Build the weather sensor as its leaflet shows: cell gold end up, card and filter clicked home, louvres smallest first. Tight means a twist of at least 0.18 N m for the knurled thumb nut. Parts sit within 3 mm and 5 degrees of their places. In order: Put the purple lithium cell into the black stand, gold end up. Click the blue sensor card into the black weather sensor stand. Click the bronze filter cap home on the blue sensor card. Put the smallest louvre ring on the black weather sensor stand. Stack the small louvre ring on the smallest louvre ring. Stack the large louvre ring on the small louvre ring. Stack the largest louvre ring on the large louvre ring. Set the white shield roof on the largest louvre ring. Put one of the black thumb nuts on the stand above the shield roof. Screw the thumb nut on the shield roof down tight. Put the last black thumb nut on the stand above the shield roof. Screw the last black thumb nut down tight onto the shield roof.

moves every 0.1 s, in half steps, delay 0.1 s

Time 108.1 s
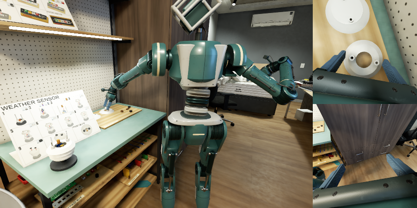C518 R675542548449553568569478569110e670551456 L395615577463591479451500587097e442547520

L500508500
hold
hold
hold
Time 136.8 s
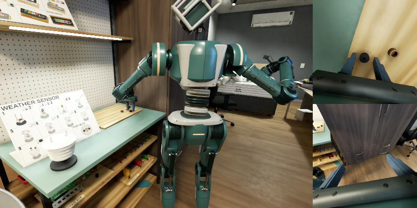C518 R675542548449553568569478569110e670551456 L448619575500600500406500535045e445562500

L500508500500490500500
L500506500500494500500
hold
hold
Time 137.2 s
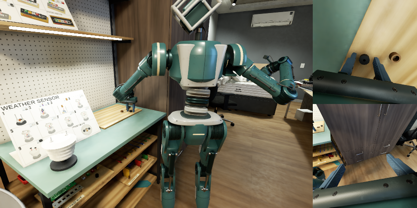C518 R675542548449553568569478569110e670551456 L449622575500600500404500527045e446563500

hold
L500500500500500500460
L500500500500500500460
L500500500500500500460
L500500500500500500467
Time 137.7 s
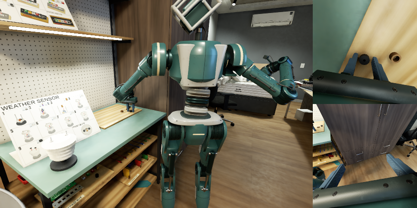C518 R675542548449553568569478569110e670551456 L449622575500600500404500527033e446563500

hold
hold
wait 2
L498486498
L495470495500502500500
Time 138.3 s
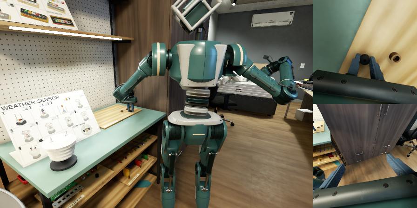C518 R675542548449553568569478569110e670551456 L449622575500600500404500527025e446563500

L488456483500506500500
L476448469500510500500
L464440452498514500500
L454432439498518500500
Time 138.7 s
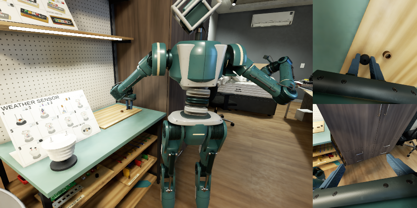C518 R675542548449553568569478569110e670551456 L446613571500600500405500531025e441559496

L451432432500518500500
L450436428500518500500e463442428
L450440428500516498500e475450429
L450444426500514498500e491466427
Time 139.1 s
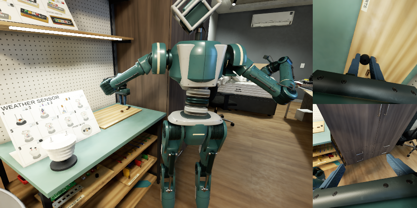C518 R675542548449553568569478569110e670551456 L435598557500600500410499544025e432547481

L450448422500512498500e507490429
L449452418502508498500
L449456414502502498500e521504431
L448462412504498498500e523496428
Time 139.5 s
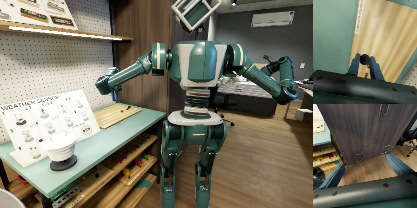C518 R675542548449553568569478569110e670551456 L424586540501600502414500552025e432544465

L450468410506494497500e532506431
L452474405506488497500
L453480403505484495500
L457484401505482495500
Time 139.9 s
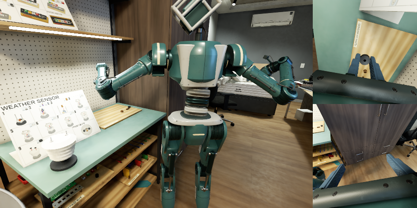C518 R675542548449553568569478569110e670551456 L413579521503600507412499548025e439545451

L461490398508478497500
L463494398508474497500
L466498393506472497500
L470500395504472498500
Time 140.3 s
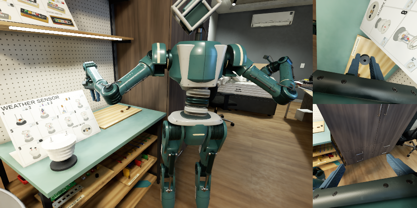C518 R675542548449553568569478569110e670551456 L404576499504599513406500534025e448549440

L476502394502474500500
L480504392500474500500
L484504391498474500500
L488502391496476501500
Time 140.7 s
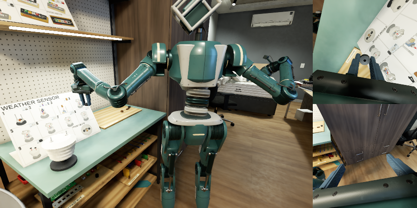C518 R675542548449553568569478569110e670551456 L399576476502599516401500514025e457549432

L492502390494478501500
L496504390492480501500
L498506389492480499500
L500508389490482499500e524492483
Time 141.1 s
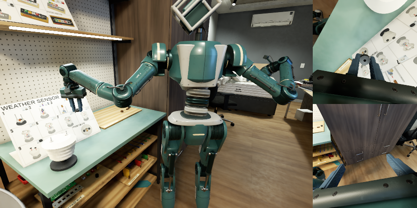C518 R675542548449553568569478569110e670551456 L396576452499599513400500497025e465546425

L504510393488484500500e521496487
L505514399486484498500
L505518415488488498500
L506522435492492499500
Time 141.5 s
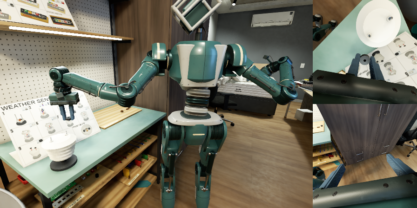C518 R675542548449553568569478569110e670551456 L397578428499600505401500484025e469543421

L503524463494494501500
L500520486
L499512496
hold
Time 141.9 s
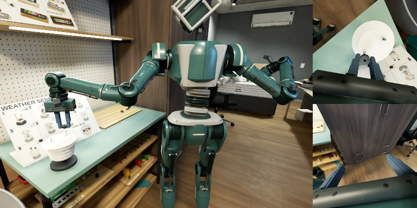C518 R675542548449553568569478569110e670551456 L398583419499600500402499480025e471543420

hold
hold
L502502502
L504504499
L506504499
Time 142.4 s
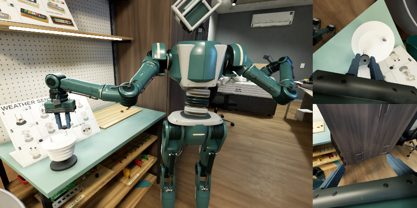C518 R675542548449553568569478569110e670551456 L398584419499600500402499480025e471543420

L504504499
L500504500
L498508500
L500510500
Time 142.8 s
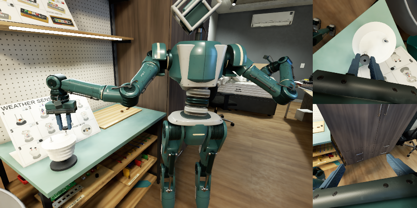C518 R675542548449553568569478569110e670551456 L398585418499600500402499480025e472543420

L500510500
L500510500
L500514500
L500518498
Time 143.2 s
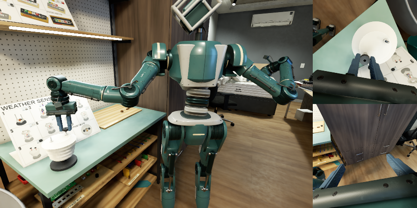C518 R675542548449553568569478569110e670551456 L398586419499600500402499480025e472544420

L500516500
L500510502
L500510502
L500512502
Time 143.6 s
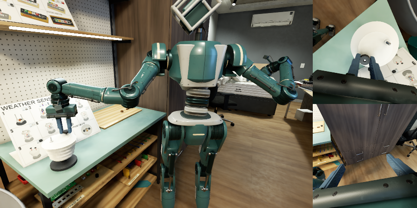C518 R675542548449553568569478569110e670551456 L398589418499600500402499480024e473545420

L498502500
L500500500
hold
hold
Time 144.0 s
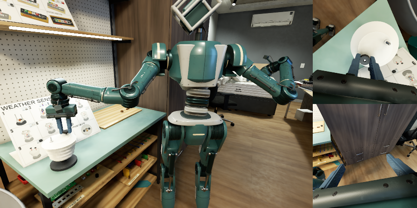C518 R675542548449553568569478569110e670551456 L398589418500600500402500480024e473545420

hold
hold
L500502502500500500510
L500502502500500500509
hold
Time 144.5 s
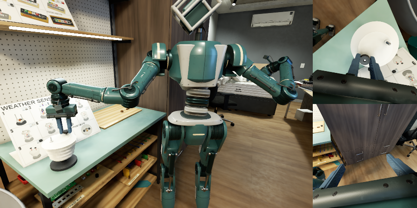C518 R675542548449553568569478569110e670551456 L398589418499600500402499480028e473545420

hold
hold
hold
L500500498500506500486
L498500498500518500500
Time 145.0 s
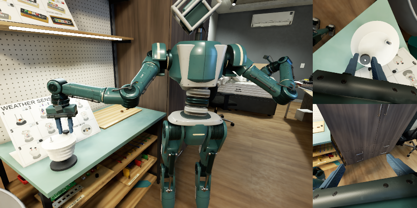C518 R675542548449553568569478569110e670551456 L398589418499600500402499480029e473545420

L500500498500552498500e498492496
L500500498500584500500e498498500
L500500498500600500494e500498500
L500500498500604500500e500500500
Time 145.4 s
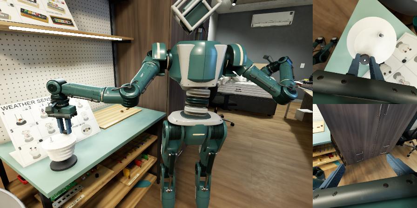C518 R675542548449553568569478569110e670551456 L398589418500600500403500526024e473544420

L500500498500604500500
L500500498500602500500e500500500
L500500498500602500500e500504502
L500502500500604500500e501506504
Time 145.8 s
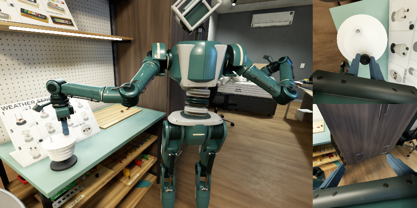C518 R675542548449553568569478569110e670551456 L398589418500600501450500587024e472543419

L500500498500604502500e502500500
L500500498500602500500e500502502
L500502498500602500500e500498498
L500502498500604500500e500502500
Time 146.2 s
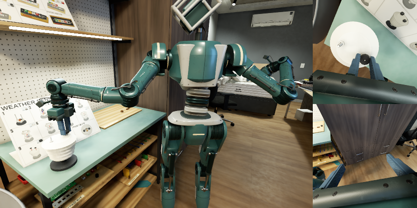C518 R675542548449553568569478569110e670551456 L398589418500600500526500597024e472544420

L500502498500604500500e500498500
L500502498500604500500e502498500
L500502498500604500500e502498498
L500502498500604500500e500502500
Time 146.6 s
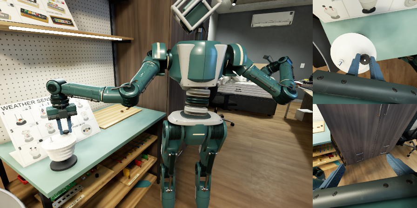C518 R675542548449553568569478569110e670551456 L398589418500600500587500550024e472543420

L500502498500604500500e500502500
L500502498500602500500e500502502
L500502498500602500500e500500500
L500502498500604500500e500502502
